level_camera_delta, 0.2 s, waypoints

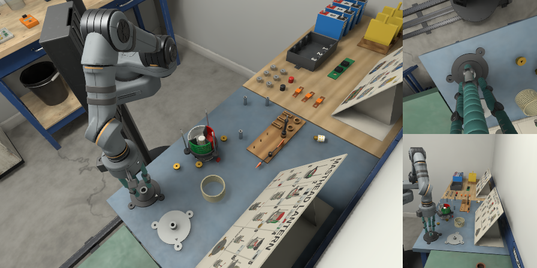R -298 776 407, 0 100 -1, 34 1 94, 40. Base. Camera 1667, -9 78 61, 99 12 0

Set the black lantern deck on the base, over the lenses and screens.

R501500500500500500500 B500500500
